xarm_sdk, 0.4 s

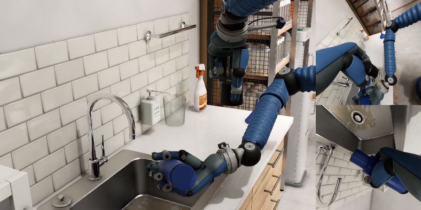R 748 255 166, 76 47 45, 16 54 -83, 9, tips 27 56 196, 37 98 198, 7 83 197, -22 87 192. L 560 81 386, 0 0 -100, -54 84 0, 63, tips 26 -29 198, 42 -118 200, 11 -118 200, -19 -69 89. Camera 174 1207 743, 48 -82 -32, -87 -50 -3
right.set_servo_cartesian([747.8, 255.1, 166.5, -61.3, 19.5, -47.6])
right.set_gripper_position(47)
right.move_thumb(27.3, 55.9, 196.0)
right.move_index(37.1, 98.0, 197.7)
right.move_middle(7.3, 82.6, 196.7)
right.move_ring(-21.5, 87.4, 191.9)
left.set_servo_cartesian([559.7, 80.6, 386.4, 180.0, 0.0, -147.1])
left.set_gripper_position(351)
left.move_thumb(26.3, -28.9, 198.0)
left.move_index(41.8, -118.4, 199.6)
left.move_middle(11.3, -118.1, 199.7)
left.move_ring(-19.1, -69.3, 89.5)

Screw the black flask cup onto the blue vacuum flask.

right.set_servo_cartesian([730.2, 266.2, 172.9, -62.3, -14.5, -48.5])
right.set_gripper_position(0)
right.move_thumb(28.1, 69.6, 192.6)
right.move_index(36.7, 91.1, 195.7)
right.move_middle(7.3, 82.4, 196.6)
right.move_ring(-21.2, 86.1, 191.9)
left.set_servo_cartesian([559.7, 80.2, 386.7, 180.1, 0.0, -147.0])
left.set_gripper_position(268)
left.move_thumb(27.3, -53.0, 194.0)
left.move_index(40.8, -106.1, 197.5)
left.move_middle(11.1, -105.8, 196.6)
left.move_ring(-19.1, -69.3, 89.4)
